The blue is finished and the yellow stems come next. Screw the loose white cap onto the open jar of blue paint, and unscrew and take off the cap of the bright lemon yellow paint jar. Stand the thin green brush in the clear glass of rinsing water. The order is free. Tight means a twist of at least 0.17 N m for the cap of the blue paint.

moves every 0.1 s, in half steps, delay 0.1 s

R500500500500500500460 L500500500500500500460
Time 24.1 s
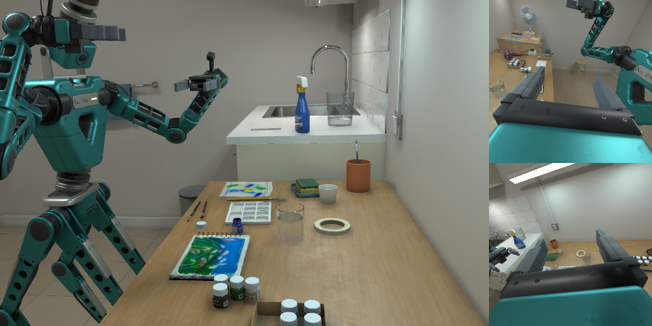C513 R430474499599507511511503401094e365535459 L456511586464507407407499536094e429558664

R504510502499500502460 L499510497500496500460
R512524503500500504460 L496524494500492500460
R526548506499500511460 L495548487498484499467
R540574509497500516460 L494576479498472499500
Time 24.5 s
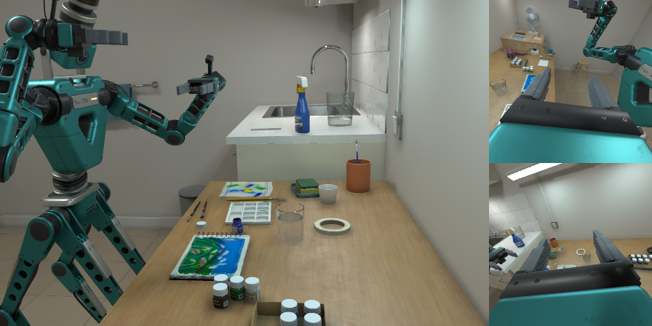C513 R432478499599510511511503401079e366537459 L455515585468507405405499532068e428560665

R549594513497500521463 L492596476497466501500
R553602515497500523500 L490606475496462500500
R554606513497498523500 L489612472496460498500
R554608513496498522500 L488610474498460499500e392562503
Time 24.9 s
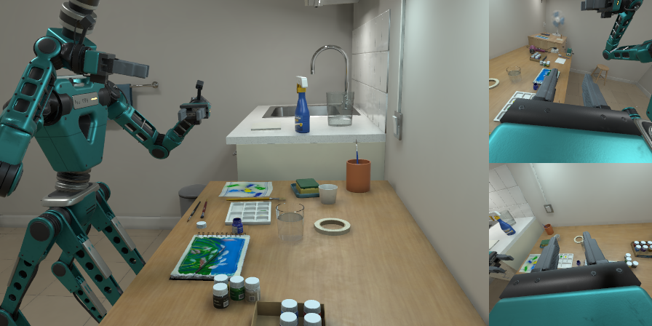C513 R443499502596526511511502401043e366545462 L454537579495504400400500505048e411574670

R554608513496500522500 L488610474498462499500
R554608513497500525500 L490610475496462498500
R554608513497500525500 L491608473496462500500
R554606513497500523500 L495604473497462501500
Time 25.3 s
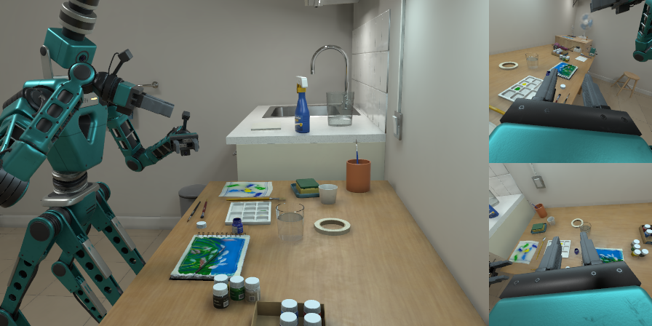C513 R455524505590543511512501401037e366551465 L451561573525502403403501475048e386586669

R554606513497500523500 L503594470500466500500
R554606513496500522500e532532529 L511576468498474499500
R554606513496500522500 L514556471497482501500
R554606513497500525500 L513534478499488502500
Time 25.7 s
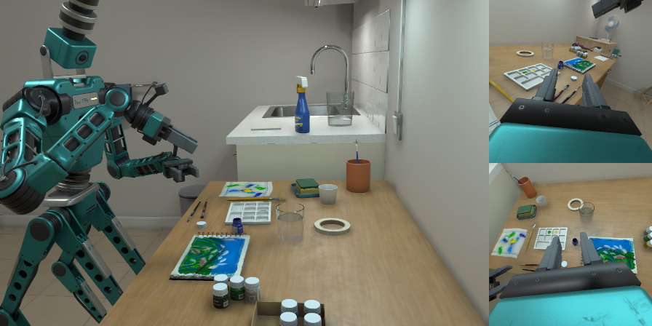C513 R467548509580559510512501401037e371557470 L452580567546500411411500454048e369591660

R550602511497500523500 L507518486502494501500
R548598510497500519500
R543588508497500516500 L500500500500500500500
R538574505498500513500
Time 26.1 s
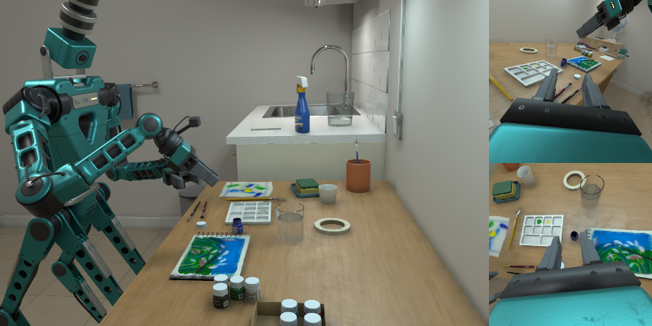C513 R478571511569571509512500401037e379563477 L454584564550500413413500450048e368592656

R530554503498500508500
R520536501500500504500
R510518498
R503506499500500500500
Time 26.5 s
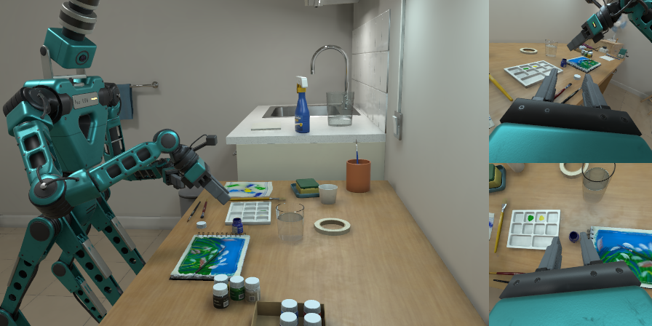C513 R484582512565575508512500401037e384565482 L454583564550500413413500450048e368592656

hold
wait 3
R502500501
R504510500
R512522499
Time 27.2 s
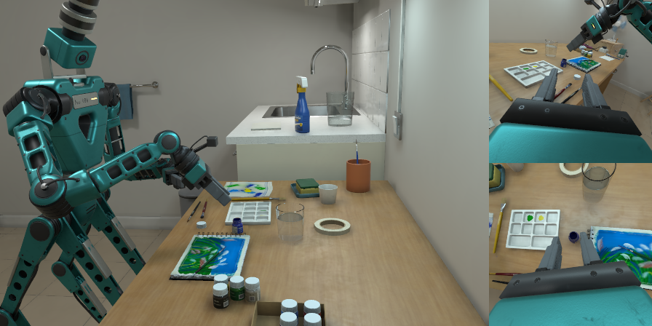C513 R484582512565575508512500401037e384565482 L454583564550500413413500450048e368592656

R521538499
R527548500
R526548502
R524540501
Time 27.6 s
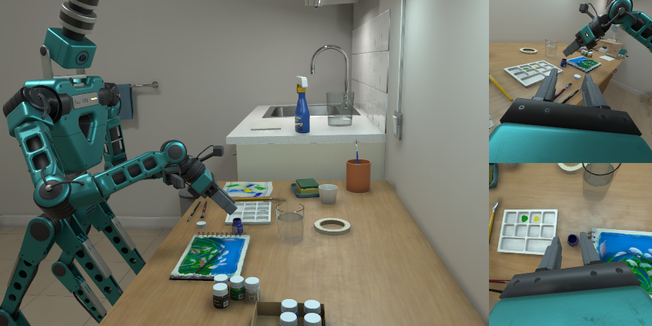C513 R488590512565575508512500401037e385567485 L454583564550500413413500450048e368592656

R518526500
R509512500
R504504500
hold
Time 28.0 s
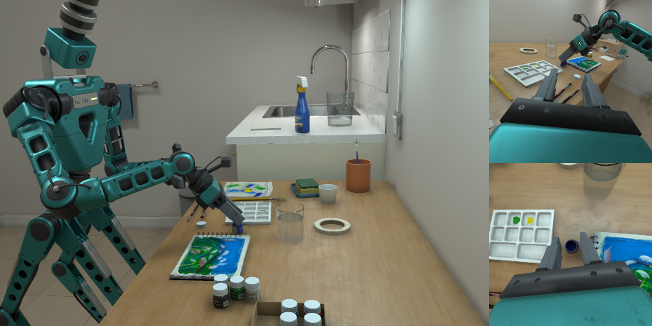C513 R492596512565575508512500401037e387568488 L454583564550500413413500450048e368592656

hold
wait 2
R500500500500500500482
hold
hold
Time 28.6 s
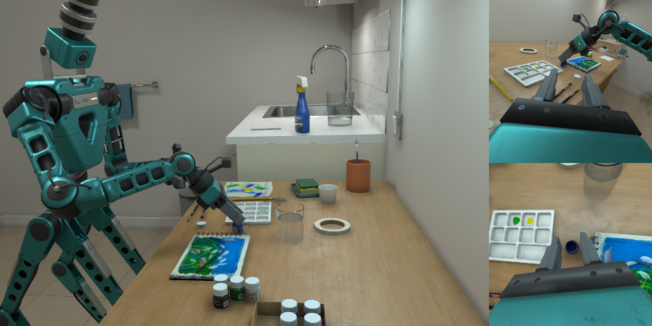C513 R493596512565575508512500401034e387568488 L454583564550500413413500450048e368592656

hold
hold
hold
R500496500
R500490500
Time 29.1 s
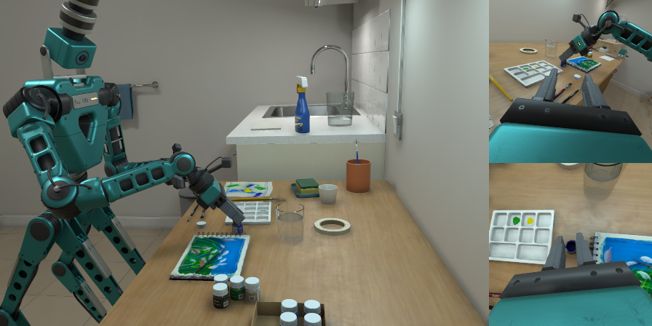C513 R493596512565575508512500401024e387568488 L454583564550500413413500450048e368592656

R499474502
R498452504500498500500
R488438514499492502500
R478434531499488502500
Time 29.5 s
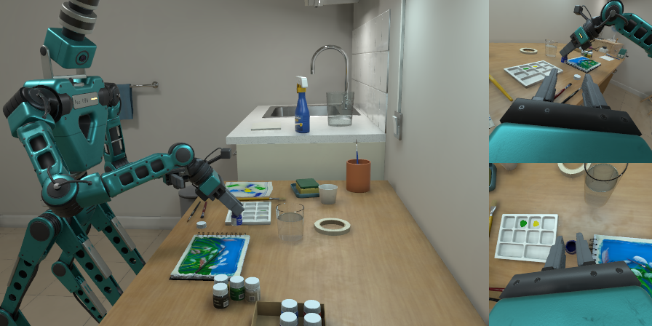C513 R492588513565575509514500401024e388566487 L454583564550500413413500450048e368592656

R463446553500486500500
R448462575502482501500e493508501
R439482588501480503500 L504502497
R436492593500480500500 L508502488
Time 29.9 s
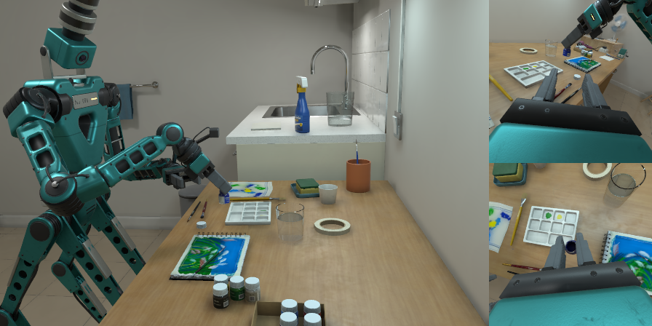C513 R482578526563576517526500403024e388565485 L454584564550500413413500450048e368592656

R435500591500480500500 L515504474
R440500582500482500500 L522506460
R453502568502486501500 L528508452
R468500547502490501500 L530508448
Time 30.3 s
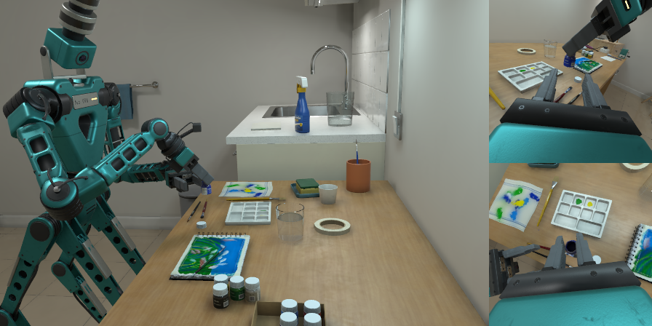C513 R469577545560576525539500408024e386569487 L458585557550500413413500450048e372593651

R483500525500494500500 L527506453
R493502510 L521502461
L516502472
L511502483
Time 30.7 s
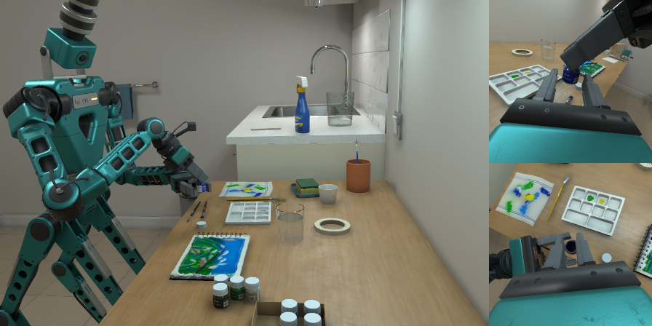C513 R465577550559576527542500409024e386570489 L463586548550500413413500450048e379593642

L506500492
hold
hold
L500500500500500500460
L500500500500500500460
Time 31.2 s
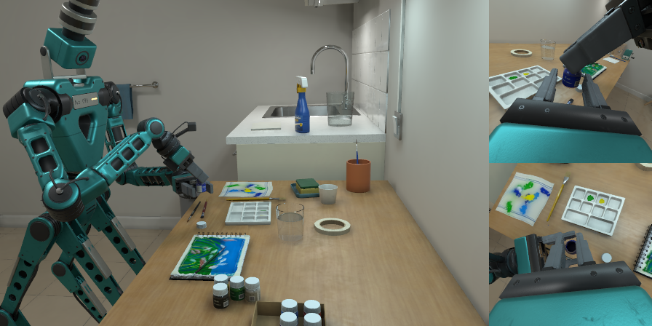C513 R465577550559576528542500409024e386570489 L465586546550500413413500450048e381592640

L500500500500500500460
L500498500500500500462
hold
hold
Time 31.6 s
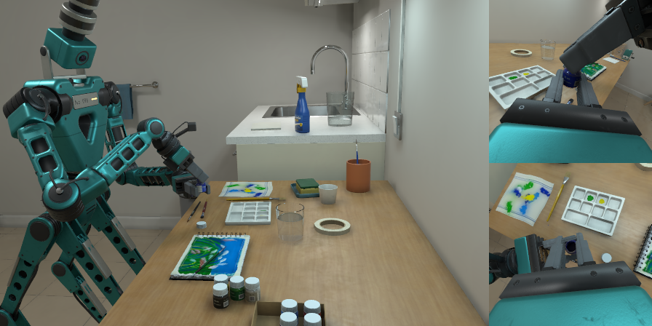C513 R466577550559576528542500409024e386570489 L465586546550500413413500450028e381592640

R500500500 L500500500
hold
hold
R500500500500500500516
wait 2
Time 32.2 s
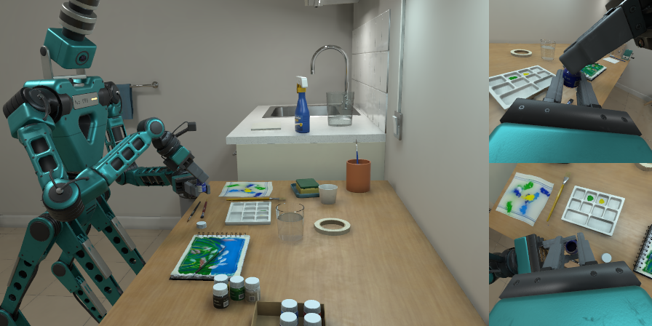C513 R466577550559576528542500409032e386570489 L465586546550500413413500450028e381592640

hold
R500496500
R498488499497498501500
R496476498492490503500
